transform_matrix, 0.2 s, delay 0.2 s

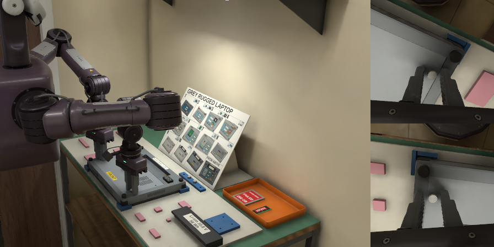R 356 -76 843, 0 0 -100, -29 96 0, 23. L 334 206 843, 0 0 -100, -40 91 0, 23. Base. Camera -70 -1274 1564, 43 83 -36, 89 -46 1
right matrix: -0.958 -0.288 0.000 0.356 -0.288 0.958 -0.002 -0.076 0.001 -0.002 -1.000 0.843; gripper: 0.023
left matrix: -0.915 -0.405 0.002 0.334 -0.405 0.915 -0.002 0.206 -0.001 -0.003 -1.000 0.843; gripper: 0.023
base: 0.000 0.000 0.000

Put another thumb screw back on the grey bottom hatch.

right matrix: -0.941 -0.338 0.000 0.363 -0.338 0.941 -0.003 -0.082 0.001 -0.003 -1.000 0.864
left matrix: -0.889 -0.457 0.000 0.343 -0.457 0.889 -0.004 0.198 0.002 -0.004 -1.000 0.863
